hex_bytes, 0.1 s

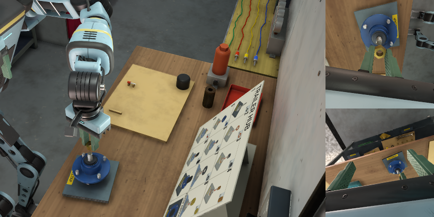R -369 661 718, 0 100 0, 36 0 93, 110. L -139 836 706, 0 100 0, -84 0 54, 22. Base. Camera 992, 5 70 71, 100 -7 0

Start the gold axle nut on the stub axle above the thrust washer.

8008008008008008000008247F980E8078037E0DA7800800800
